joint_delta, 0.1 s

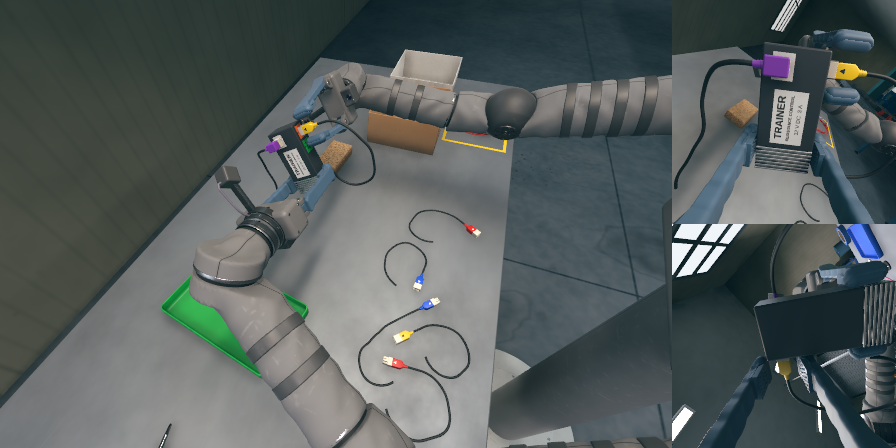R joints 65 0 -22 33 -91 109 0, 660 66 304, -21 95 24, -52 10 -85, 31. L joints 50 30 -31 75 -90 82 -61, 654 93 210, 15 -96 -22, -87 -24 44, 56. Camera 387 438 613, 34 -53 -78, -86 -50 -3

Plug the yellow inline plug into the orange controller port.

R498509499505500507499509 L500500501501501500499491
